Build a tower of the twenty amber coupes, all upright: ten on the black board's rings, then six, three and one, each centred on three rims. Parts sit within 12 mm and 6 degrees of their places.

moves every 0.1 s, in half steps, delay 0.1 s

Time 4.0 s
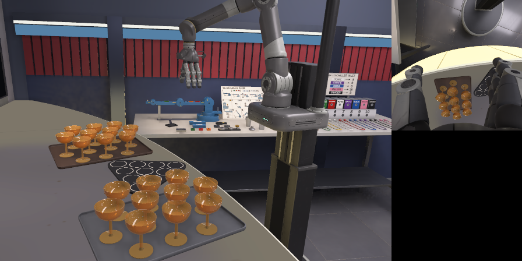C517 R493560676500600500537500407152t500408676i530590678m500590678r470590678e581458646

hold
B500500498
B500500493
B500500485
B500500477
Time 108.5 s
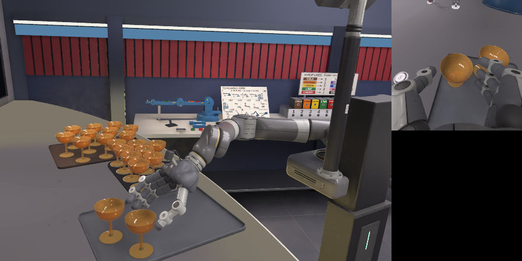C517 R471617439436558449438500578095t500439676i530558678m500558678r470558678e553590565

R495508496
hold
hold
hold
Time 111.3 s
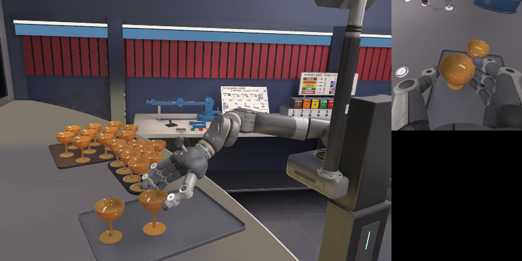C517 R480609457431557455445500584075t500451676i530543678m500549678r470543678e555584582

R531488600502524499500t500506499i500499500m500492499r500499500e520472573
R525490602502526499500e521474564
R522492601502526499500e524470562
R519494604502524499500e527472562
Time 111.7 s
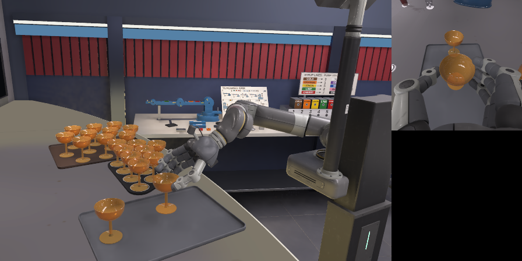C517 R486606480424557468462501592075t500452676i530543678m500550678r470543678e560579598

R516494606502524499500t500504500m500493500e530476563
R513494606502524499500t500503500i500501500e532476559
R510496606502522499500r500501500e536480561
R507496605502518499500e540486562
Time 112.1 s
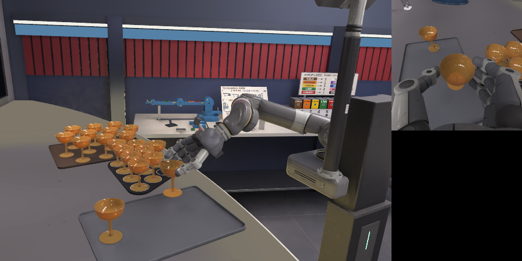C517 R489605504420557481478501597075t500451676i530543678m500550678r470542678e568575612

R506498606502516499500t500503500e543492563
R504498608502516499500e547494565
R501500607502514499500t500504499e550502565
R498502607500512500500t500506499i500499500m500492499r500499500e553510563
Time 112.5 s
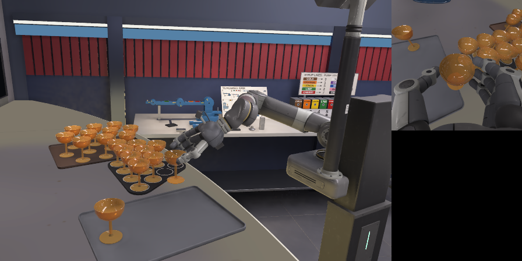C517 R490605527419557491489500599075t500451676i530543678m500549678r470543678e578574627

R496504606499512498500e554516562
R493506606500510500500e556526560
R487510605502506499500t500505500e557530555
R483514596502506499500t500504500m500493499e550532545
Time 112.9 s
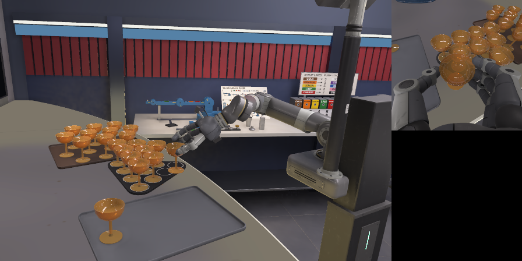C517 R489607551418558496495500600075t500451676i530543678m500549678r470542678e591580641

R478516580i500501500e537534532
R478518557500504500500t500503500r500501500
R479520536m500494500
R485514517
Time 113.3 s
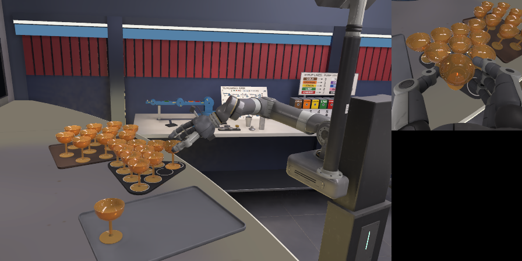C517 R484611564418558498498501600075t500451676i530543678m500549678r470543678e597586646

Rt500505500m500493500r500499500
Rt500506499i500499500m500492499
Rt500507499
Rt500506499
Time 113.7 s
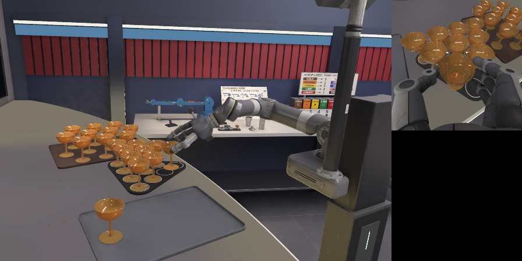C517 R483611565418558498498500600075t500452676i530543678m500549678r470542678e597586646

R500500500t500505500
Rt500503500m500493500
Ri500501500r500501500
hold
